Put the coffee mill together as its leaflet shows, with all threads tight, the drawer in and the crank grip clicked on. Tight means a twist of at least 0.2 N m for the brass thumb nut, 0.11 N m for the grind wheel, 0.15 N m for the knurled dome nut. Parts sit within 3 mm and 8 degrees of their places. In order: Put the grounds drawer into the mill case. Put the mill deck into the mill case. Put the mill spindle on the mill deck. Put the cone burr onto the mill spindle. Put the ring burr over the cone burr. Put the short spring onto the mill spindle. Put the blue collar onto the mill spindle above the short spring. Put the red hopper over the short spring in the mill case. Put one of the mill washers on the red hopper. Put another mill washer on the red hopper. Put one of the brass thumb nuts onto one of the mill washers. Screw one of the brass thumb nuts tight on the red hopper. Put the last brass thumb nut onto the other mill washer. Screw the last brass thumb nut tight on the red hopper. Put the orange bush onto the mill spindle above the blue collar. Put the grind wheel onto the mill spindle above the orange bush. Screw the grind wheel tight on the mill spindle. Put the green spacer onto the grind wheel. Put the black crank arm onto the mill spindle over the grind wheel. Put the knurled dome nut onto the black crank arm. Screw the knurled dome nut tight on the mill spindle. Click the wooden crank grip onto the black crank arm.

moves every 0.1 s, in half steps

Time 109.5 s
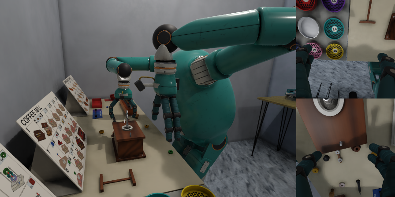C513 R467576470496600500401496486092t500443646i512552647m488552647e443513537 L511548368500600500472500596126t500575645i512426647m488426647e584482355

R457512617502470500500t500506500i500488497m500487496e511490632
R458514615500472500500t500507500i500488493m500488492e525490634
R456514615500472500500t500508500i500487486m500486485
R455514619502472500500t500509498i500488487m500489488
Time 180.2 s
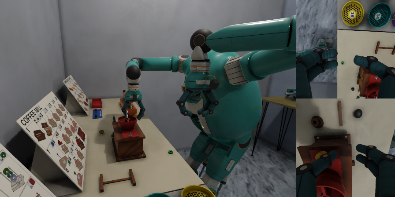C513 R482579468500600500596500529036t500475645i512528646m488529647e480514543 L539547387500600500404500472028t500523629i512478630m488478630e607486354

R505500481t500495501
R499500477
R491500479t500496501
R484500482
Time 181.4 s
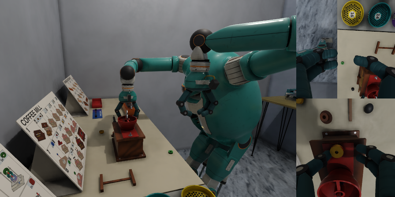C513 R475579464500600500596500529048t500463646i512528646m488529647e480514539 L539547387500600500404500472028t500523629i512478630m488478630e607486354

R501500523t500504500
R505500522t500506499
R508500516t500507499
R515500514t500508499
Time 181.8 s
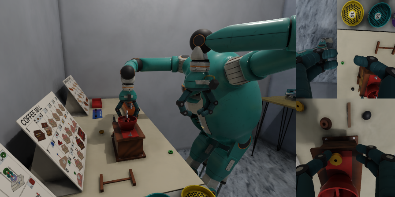C513 R475579468500600500596500529048t500463646i512528646m488529647e480514543 L539547387500600500404500472028t500523629i512478630m488478630e607486354

R520500509t500509499e500492508
R526500504t500510499
R530500495t500510498
R530500489t500509498
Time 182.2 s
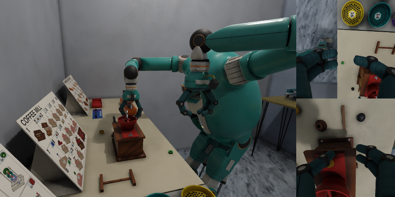C513 R479579470500600500596500528041t500470645i512528646m488529647e480513545 L539547387500600500404500472028t500523629i512478630m488478630e607486354

R523500481t500504499
R513500479t500499501
R507500479t500496501
R501500480t500496501
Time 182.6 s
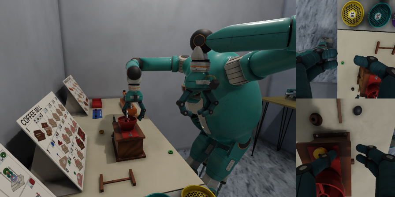C513 R483579466500600500596500529038t500473645i512528646m488529647e480514541 L539547387500600500404500472028t500523629i512478630m488478630e607486354

R493500480
R486500480t500495501
R481500485
R476500490t500494501
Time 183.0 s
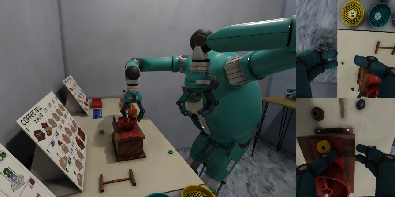C513 R481579462501600500596499530038t500474645i512528646m488529647e480514537 L539547387500600500404500472028t500523629i512478630m488478630e607486354

R474502498t500493501
R476502505t500492501
R486502509
hold
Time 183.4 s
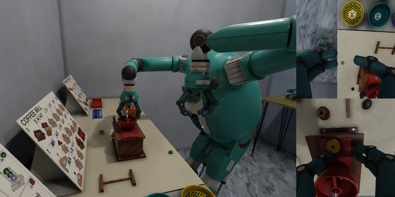C513 R478579461500600500595500530044t500468646i512528646m488529647e480514536 L539547387500600500404500472028t500523629i512478630m488478630e607486354

hold
Rt500501500
Rt500502500
R493502511t500503500
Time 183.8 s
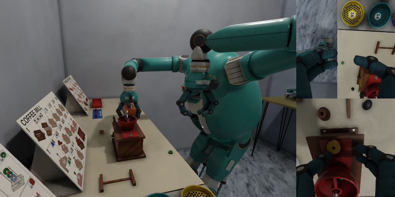C513 R477579461500600499595500530046t500466646i512528646m488529647e480514536 L539547387500600500404500472028t500523629i512478630m488478630e607486354

R487502518t500503500
R488502522t500504500
R492502525t500505499
R498502526t500507499
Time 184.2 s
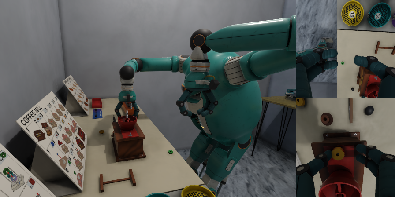C513 R474579465500600499596500529046t500465646i512528646m488529647e480514539 L539547387500600500404500472028t500523629i512478630m488478630e607486354

R504502526t500508499
R511502521t500509498
R514502518t500509498
R503500513t500509498
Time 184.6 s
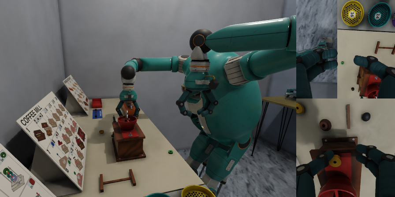C513 R475579469500600500596500529043t500468646i512528646m488529647e480514544 L539547387500600500404500472028t500523629i512478630m488478630e607486354

R488500507t500509498
R479500487
R478500464t500500501
R500500451t500496501
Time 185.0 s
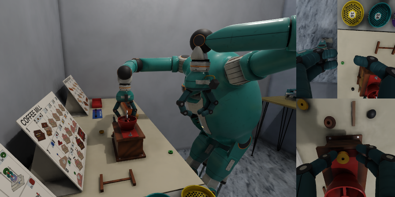C513 R472579465501600500596499529037t500474645i512528646m488529647e480515540 L539547387500600500404500472028t500523629i512478630m488478630e607486354

R525500455t500495501e503496455
R529500480
R520500509
R504502519
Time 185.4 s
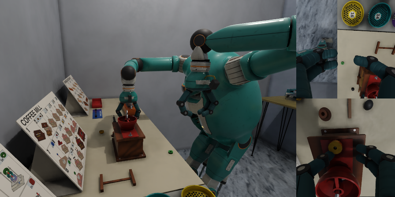C513 R477579461500600499595500530044t500467646i512528646m488529647e480514536 L539547387500600500404500472028t500523629i512478630m488478630e607486354

R493502519
R490502524
R494502525t500505500
R500502525t500507499
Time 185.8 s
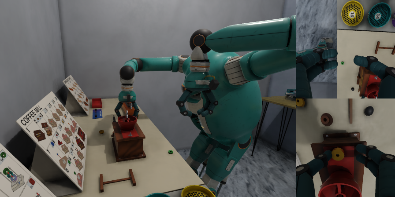C513 R475579465500600500596500529047t500465646i512528646m488529647e480514540 L539547387500600500404500472028t500523629i512478630m488478630e607486354

R505500524t500508499
R510500519t500509499
R513500515t500510499
R501500513t500510498
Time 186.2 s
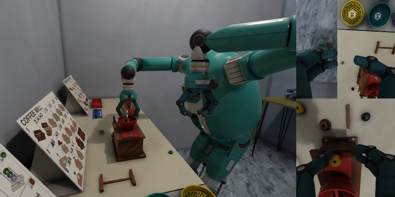C513 R475579469500600500596500529044t500468646i512528646m488529647e480514544 L539547387500600500404500472028t500523629i512478630m488478630e607486354

R488500507t500510498
R479500487t500507498
R478502464t500499500
R500500451t500496501
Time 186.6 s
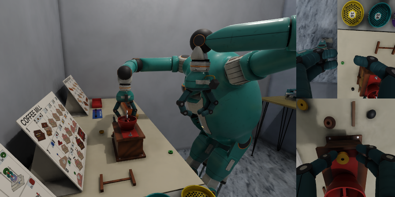C513 R472580465501600500596499529037t500474645i512528646m488529647e480514541 L539547387500600500404500472028t500523629i512478630m488478630e607486354

R524500452t500495501
R528498478t500496501
R520500509
R504500519t500499500e497492520
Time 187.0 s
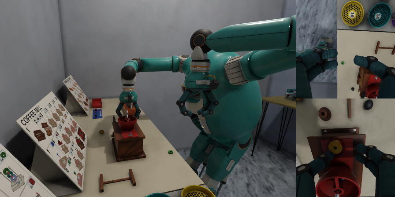C513 R477579461500600499596500530044t500467646i512528646m488529647e480515536 L539547387500600500404500472028t500523629i512478630m488478630e607486354

R493502521
R490502524t500504499
R494500525
R500502527t500507499
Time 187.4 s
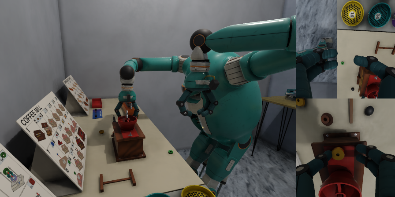C513 R474579466500600500596500529047t500465646i512528646m488529647e480514540 L539547387500600500404500472028t500523629i512478630m488478630e607486354

R506502524t500508499
R512500517t500509499
R513500514t500510499
R501500513t500510498
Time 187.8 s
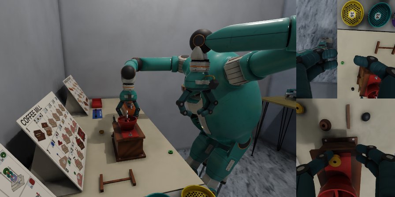C513 R475579470500600500596500529044t500468646i512528646m488529647e480514544 L539547387500600500404500472028t500523629i512478630m488478630e607486354

R488500507t500510498
R477500486t500506499
R476500465t500499500
R484498465t500495501
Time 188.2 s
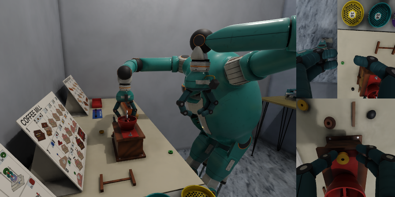C513 R471579465501600500596499529037t500475645i512528646m488529647e480514541 L539547387500600500404500472028t500523629i512478630m488478630e607486354

R495496476t500494501
R500496490t500496501
hold
hold
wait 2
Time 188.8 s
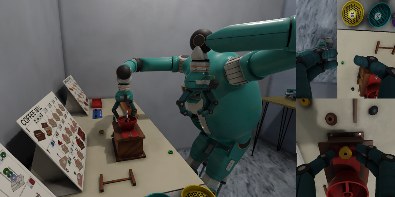C513 R471579463500600500596500529042t500470646i512528646m488529647e480514538 L539547387500600500404500472028t500523629i512478630m488478630e607486354

R499504498502464499500t500505500i500497501m500496500
R497506497503426495500i500496501m500495500
R499504498503412497500t500501500i500499500m500499500e501496488
R500500498502418500500t500504499i500497499m500497499
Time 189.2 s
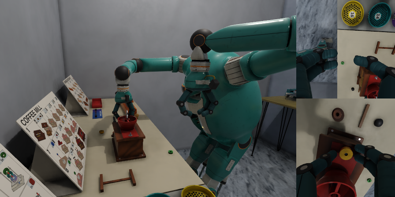C513 R471580463503600502574497567035t500474646i512526647m488525647e480514536 L539547387500600500404500472028t500523629i512478630m488478630e607486354

R500498498500448500500t500501500i500499500m500499500
R500500500t500504499i500497499m500497499
Rt500506498i500495499m500495499
Rt500499500i500499500m500500501
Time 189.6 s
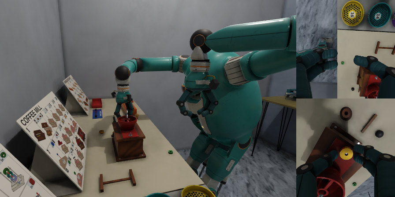C513 R471579463502600503557497582026t500479644i512522646m488522646e480514535 L539547387500600500404500472028t500523629i512478630m488478630e607486354

Rt500502501i500498501m500498501
Rt500502501i500497501m500497501
Rm500495500
Rt500504500i500495500m500495500
Rt500504500i500495500m500494500
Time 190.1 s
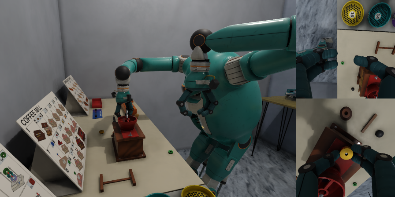C513 R471579463502600502557497582021t500480645i512519647m488518647e480514535 L539547387500600500404500472028t500523629i512478630m488478630e607486354

Rt500504500i500495500m500495500
Rt500505498i500495498m500495498
Rt500518492i500486494m500486494
Rt500529484i500477489m500477489
Rt500532481i500475488m500475488
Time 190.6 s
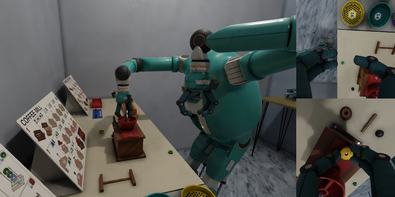C513 R471579463502600502557497582014t500484645i512516646m488514646e480514535 L539547387500600500404500472028t500523629i512478630m488478630e607486354

R500500500500506500500i500475488
R500498502500538500500i500474488
R500498502500574500500
R499498504500590500500t500531483
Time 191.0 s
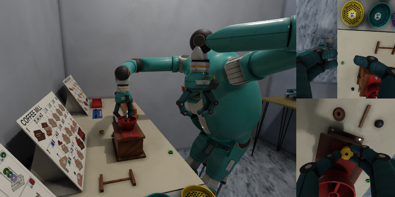C513 R471580463503600502583497556014t500484644i512516646m488514646e480515536 L539547387500600500404500472028t500523629i512478630m488478630e607486354

R499498504500594500500e500496508
R499498504500592500500
R501498504500586500500
R501498504498556500500
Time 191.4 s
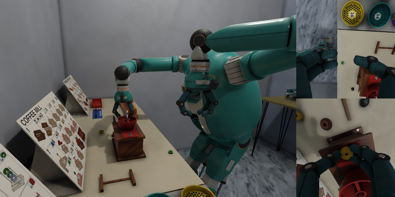C513 R470580463503600500600497496014t500484644i512516646m488514646e480515537 L539547387500600500404500472028t500523629i512478630m488478630e607486354

R501498502
R501498502500504500500
hold
Rt500524488i500480492m500482492
R501498502500504500500t500509497i500493498m500494498
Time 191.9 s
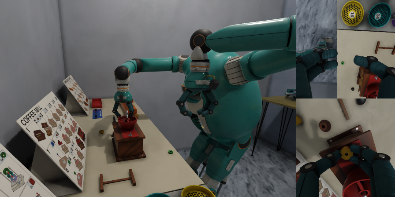C513 R470580463503600499600497491014t500483644i512516646m488514646e480515537 L539547387500600500404500472028t500523629i512478630m488478630e607486354

Rt500499500i500501500m500501500
R501500502502498500500t500498500i500502500m500502500
R502500500502486500500t500498500i500503500m500502500
R500500500500456500500t500497500i500504500m500503500
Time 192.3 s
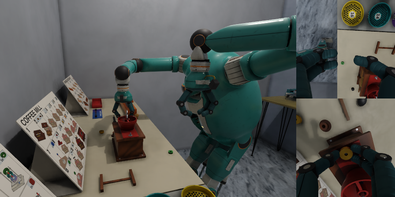C513 R471579463503600500600497498021t500480645i512519647m488517647e480515537 L539547387500600500404500472028t500523629i512478630m488478630e607486354

R500500500500428500500t500495500i500506500m500507500e499494496
R500500498500414500500t500495500m500507500
R500498498502410500500t500497500m500505500
R502500499502408500500i500501500m500502500
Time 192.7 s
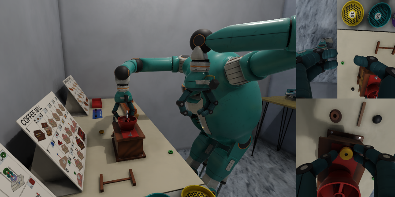C513 R471579463503600502581496559032t500475645i512524647m488524647e480514536 L539547387500600500404500472028t500523629i512478630m488478630e607486354

R502500499500414500500
R500500498500446500500e500494498
R500500500
hold
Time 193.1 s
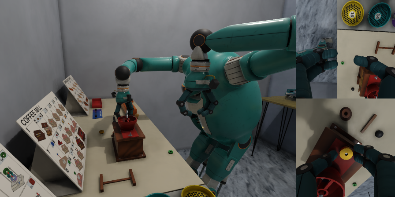C513 R471579463502600503557496582032t500475645i512524647m488524647e480514535 L539547387500600500404500472028t500523629i512478630m488478630e607486354

hold
Rt500503500i500496500m500496500
Rt500504500i500495500m500495500
Rt500504500i500495500m500495500
Rt500504500i500495500m500495500
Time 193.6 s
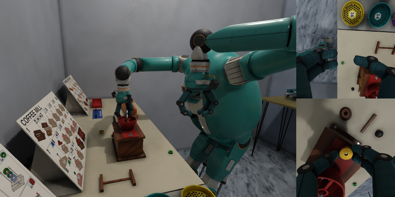C513 R471579463502600503557496582023t500479645i512519647m488519647e480514535 L539547387500600500404500472028t500523629i512478630m488478630e607486354

Rt500504500i500495500m500495500
Rt500504500i500495500m500495500
Rt500499500i500500499m500495500
Rt500512495i500490496m500491496
Rt500524489i500481492m500482492
Rt500527487i500479491m500481491
R500500500500502500500t500523489i500482493m500484493
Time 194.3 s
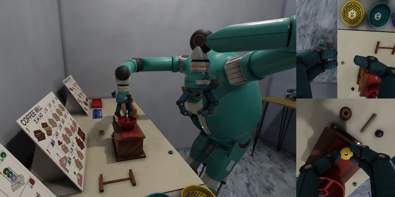C513 R471579463502600503558496582015t500483645i512516646m488514646e480514535 L539547387500600500404500472028t500523629i512478630m488478630e607486354

R500500500500518500500t500525487i500479491m500481491
R500500500500536500500t500528485i500476490m500479490
R500500502498546500500t500531483i500474488m500476489
R500498502498548500500t500531482
